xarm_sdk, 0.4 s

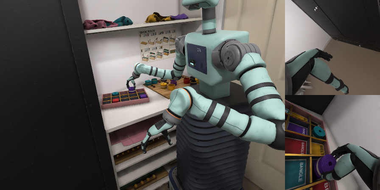R 365 -556 73, 0 -1 -100, 66 -75 0, 51, tips 13 7 105, 19 71 105, 3 70 106. L 417 310 163, 0 0 -100, -100 0 0, 81, tips 13 10 103, 18 -89 104, 3 -90 105. Base. Camera 554 799 590, -18 -90 -40, -97 24 -9
right.set_servo_cartesian([364.6, -555.6, 73.5, 179.9, 0.4, 41.6])
right.set_gripper_position(534)
right.move_thumb(12.9, 7.4, 104.8)
right.move_index(18.5, 70.9, 105.5)
right.move_middle(2.9, 70.3, 105.6)
left.set_servo_cartesian([417.0, 309.5, 162.7, 179.9, 0.0, -90.0])
left.set_gripper_position(850)
left.move_thumb(12.7, 10.3, 103.3)
left.move_index(17.8, -89.0, 104.3)
left.move_middle(3.5, -89.5, 105.2)
base.move(0.0, 0.0, 0.0)

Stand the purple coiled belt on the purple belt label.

right.set_servo_cartesian([364.5, -555.6, 53.2, 179.8, 0.4, 41.6])
right.set_gripper_position(382)
right.move_thumb(14.0, 32.6, 100.7)
right.move_index(16.8, 53.7, 103.5)
right.move_middle(4.0, 60.1, 103.2)
left.set_servo_cartesian([416.9, 309.6, 162.8, 180.0, -0.1, -90.0])
base.move(0.0, -0.2, 0.0)
